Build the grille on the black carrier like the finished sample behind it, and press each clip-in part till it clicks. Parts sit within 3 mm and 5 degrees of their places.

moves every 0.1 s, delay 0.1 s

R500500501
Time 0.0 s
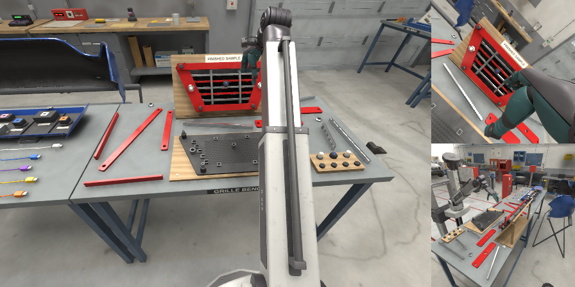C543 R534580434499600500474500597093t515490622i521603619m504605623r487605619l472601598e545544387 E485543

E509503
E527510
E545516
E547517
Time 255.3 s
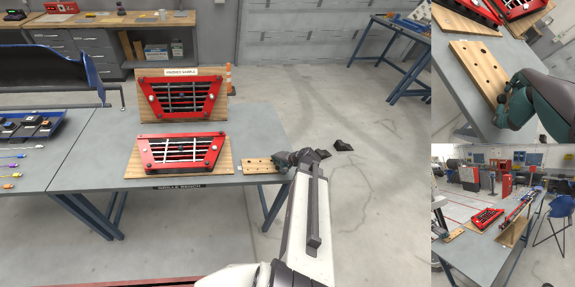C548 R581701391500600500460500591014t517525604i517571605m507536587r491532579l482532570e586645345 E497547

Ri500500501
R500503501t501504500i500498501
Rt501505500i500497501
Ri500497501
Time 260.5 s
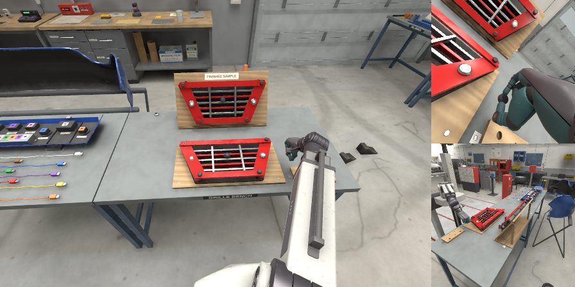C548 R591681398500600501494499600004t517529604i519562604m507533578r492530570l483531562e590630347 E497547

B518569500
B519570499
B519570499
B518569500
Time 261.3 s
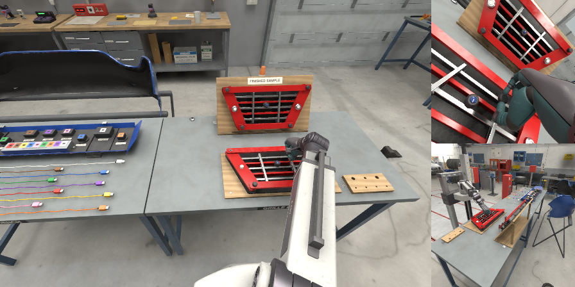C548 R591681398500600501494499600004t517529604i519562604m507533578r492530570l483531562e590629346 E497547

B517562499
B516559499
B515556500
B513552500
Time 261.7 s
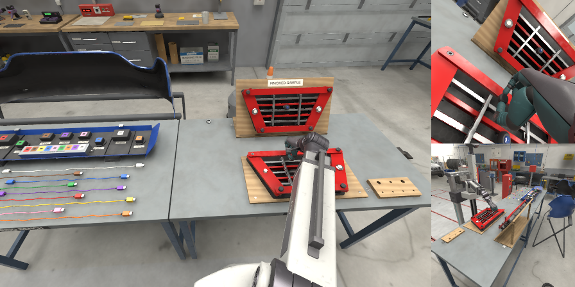C548 R591681398500600501494499600004t517529604i519562604m507533578r492530570l483531562e590629346 E497547

B512548500
B511542500
B510538500
B509533500
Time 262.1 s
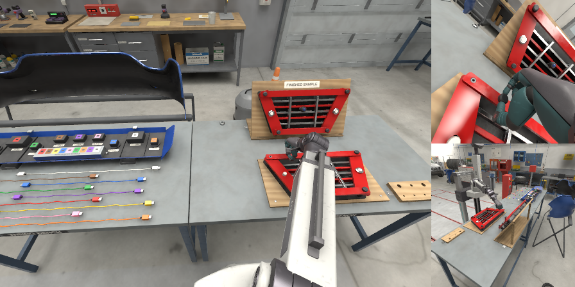C548 R591681398500600501494499600004t517529604i519562604m507533578r492530570l483531562e589629347 E497547

B508528500
B506523500
B504517500
B503512500
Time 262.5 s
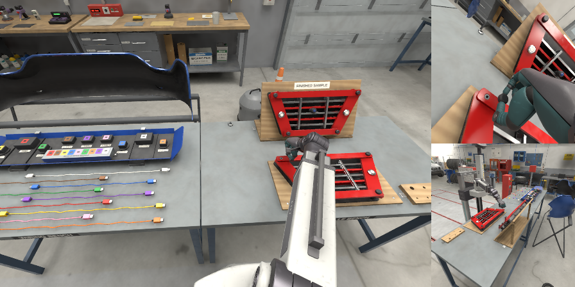C548 R591681398500600501494499600004t517529604i519562604m507533578r492530570l483531562e588629347 E497547

hold
hold
hold
hold
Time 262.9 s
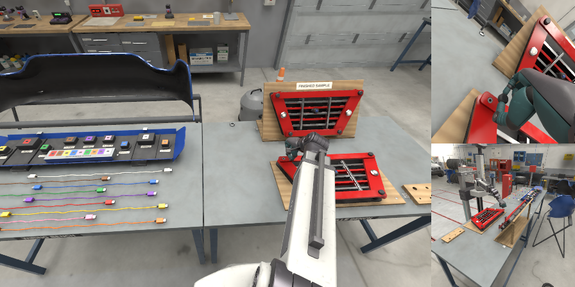C548 R591681398500600501494499600004t517529604i519562604m507533578r492530570l483531562e586630347 E497547

hold
R493501499
R488502497500499500500
R491506498
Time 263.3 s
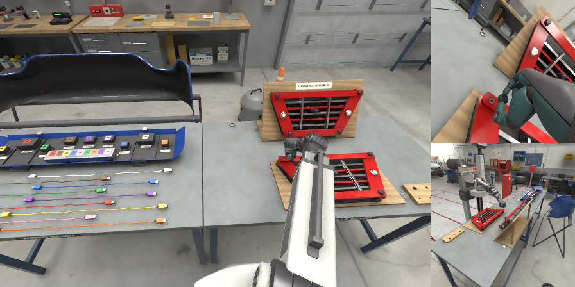C548 R589682397500600501494499600004t517529604i519562604m507533578r492530570l483531562e585630347 E497547

R497509500
R499507500
hold
hold
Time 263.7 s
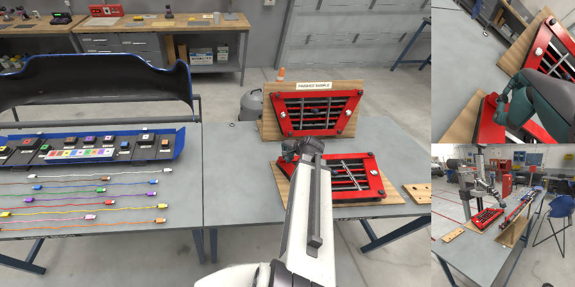C548 R587684397500600501494499600004t517529604i519562604m507533578r492530570l483531562e583632346 E497547

hold
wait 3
R501503503499500500500
R501505504
R501504503
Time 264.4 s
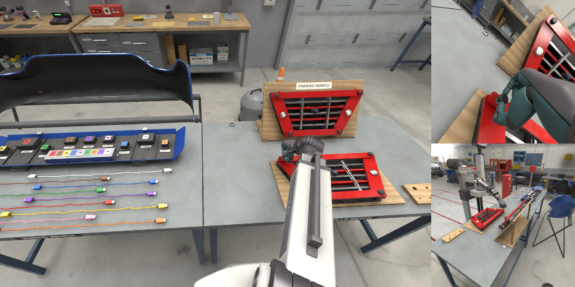C548 R587685397500600500494500600004t517529604i519562604m507533578r492530570l483531562e584632347 E497547

R500502502
R500503502
R500504501
R500504501
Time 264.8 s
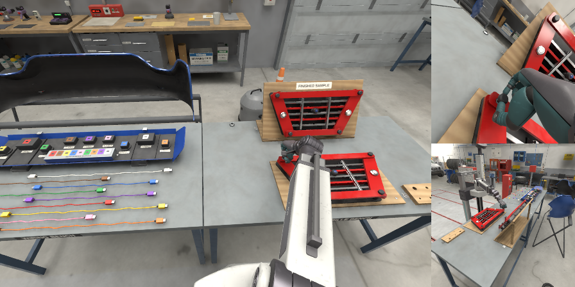C548 R587686398500600500494500600004t517529604i519562604m507533578r492530570l483531562e584633347 E497547

R500503501
hold
hold
R500502501
R501504501t500501500i500497499r499500500
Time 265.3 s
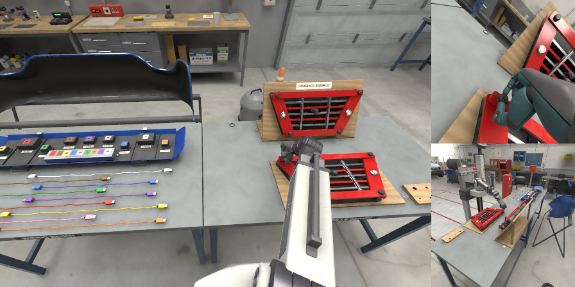C548 R587687398500600500494500600004t517529604i519562604m507533578r492530570l483531562e584634347 E497547

R500505501t501500500i500499500r499500500
R500504500t500499500i500501500r500500499l500500499
Rr501500499l500500499
Rt499499500i500501500l501500500
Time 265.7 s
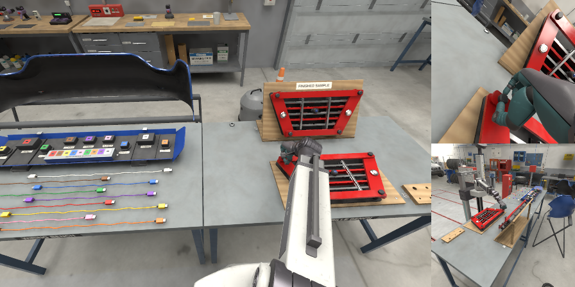C548 R587689398500600500494500600005t518528605i518563605m507534578r492529570l483531562e584636347 E497547

Rt500498500i500501500l500500501
Rt500497500i500503500
hold
Rt500499500i499504501m500501504r499500503l500501502
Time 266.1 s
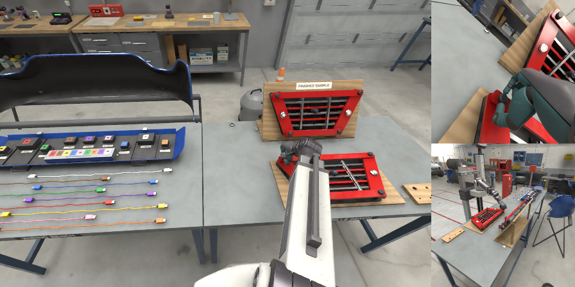C548 R587689398500600500494500600008t517526604i518565605m507534578r493530570l482530562e584636347 E497547

R501497501t500501500m500502506r499500504l500501506
R501493501i499502500m499502506r499501506l500501506
R501493501m499502505r500501503l500501505
R501495501t500502500i500498500r500501504l500501504
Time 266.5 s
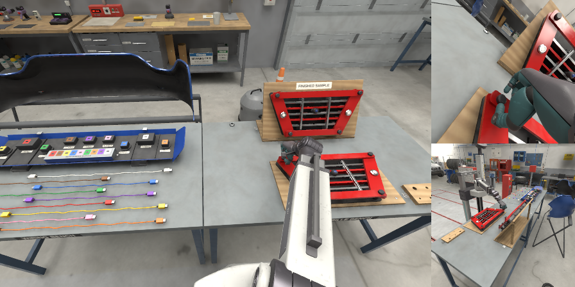C548 R588688398500600500494500600011t517526604i518569605m507535583r492530574l482531567e584634347 E497547

R501497501t500506500i501495500m500501502
hold
Ri501495499m500500501
R500500500i500495499
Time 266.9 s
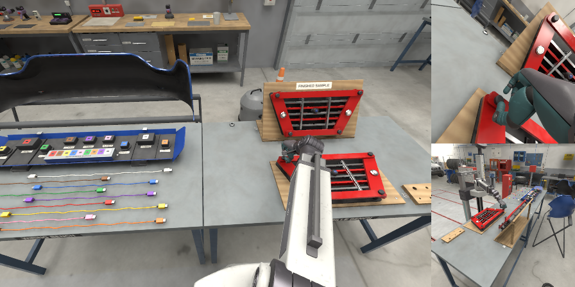C548 R588686398500600500494500600005t517530605i518565605m506536586r492531578l482532570e584633347 E497547

Ri500495499
R500500501t500502499i500495499
Rt500503500i501495499
Rt500504500i501495499
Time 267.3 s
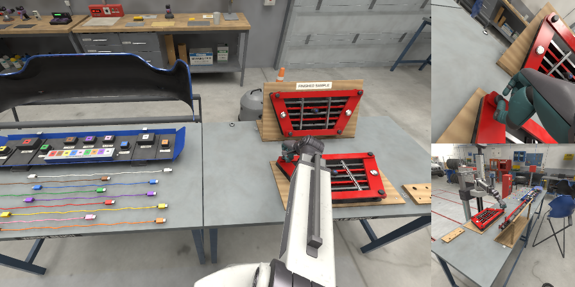C548 R588686398500600500494500600000t517533604i519559604m506536587r492531578l482532570e584633347 E497547

R500503501t500504500i501495499
R500505501t500504500
R500506501t500504499
R500508500t500503500
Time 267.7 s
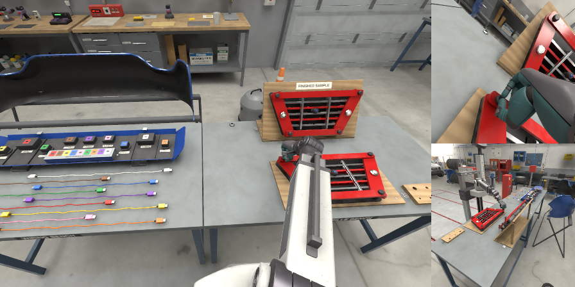C548 R588687398500600500494500600000t517538604i520553603m506536587r492531578l482532570e584634348 E497547

R500510501t500503501
R500512502t501503501
R501514502t501503502
R501515502t501502503
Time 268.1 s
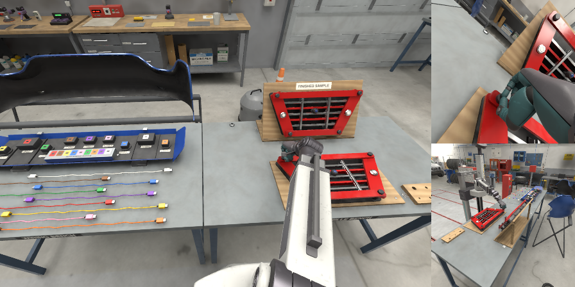C547 R588688398500600500494500600000t517541601i520551601m506536587r492531578l482532570e584635348 E497547

R500514502499499499500
R500514502
hold
hold
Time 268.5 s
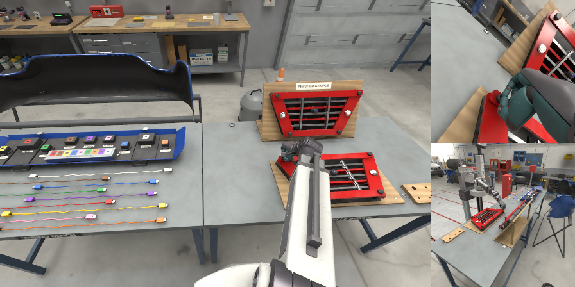C547 R588688399500600500493500600000t517541600i520552600m506536587r492531578l482532570e585635349 E497547

R500500502t501495505i498509505
R498485505t501491506i497514506
R489474517t501485504i496518505
R478472530t500488501i498512501
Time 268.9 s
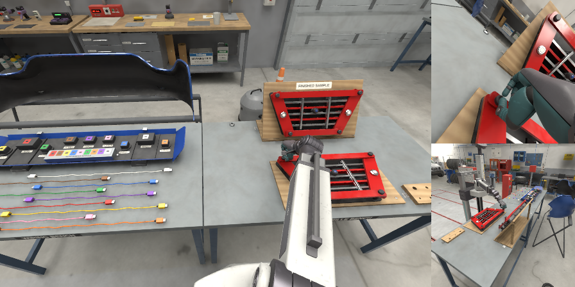C548 R587685398500600499493501600000t518537605i519560604m506536587r492531578l482532570e584632348 E497547

R470487541t499491500i499508500
R467505547t499492500i499507499
R466512550t499494500i499506499
R465513551
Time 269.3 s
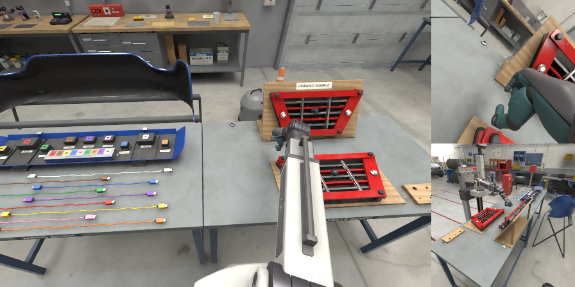C548 R576680415501600499493501600017t517523606i517573606m506536587r492531578l482532570e575628364 E497547

R465513550
R465513549t500499500
R465513549
R465514550
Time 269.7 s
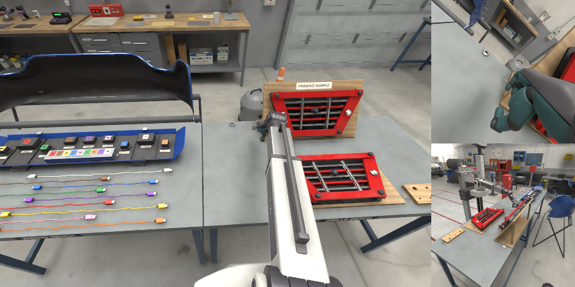C548 R560685436501600499493501600023t517519606i516577605m506536587r492531578l482532570e563633385 E497547

R466514550
R466513549
R466513548
R468512546
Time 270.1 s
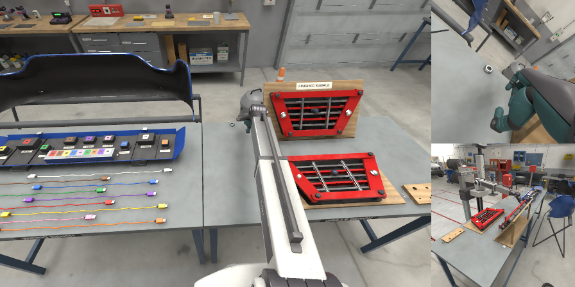C548 R544691458501600499493501600023t517519606i516577605m506536587r492531578l482532570e550638406 E497547

R472512541
R477512534
R485515521
R494516509
